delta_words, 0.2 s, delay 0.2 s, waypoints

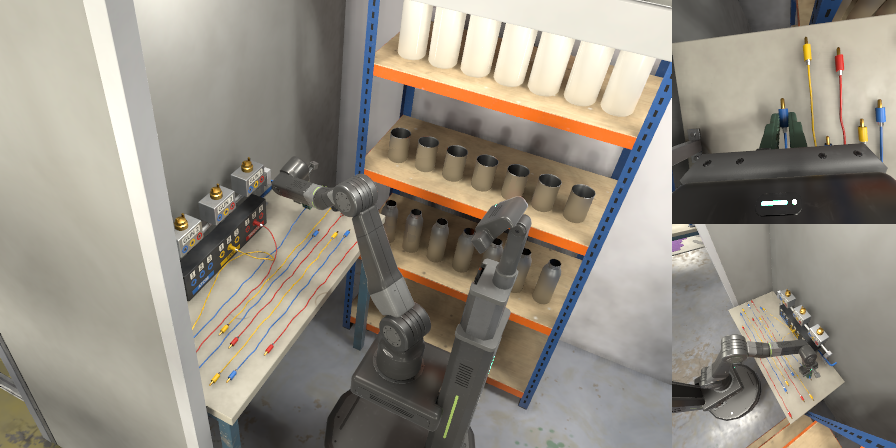R -43 1393 1702, 18 93 32, 87 0 -49, 12. Base. Camera 2256, 3 66 75, 100 -4 0

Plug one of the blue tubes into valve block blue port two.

R left 17 up 15 near 32 tipaway 0 close 12 B501500500
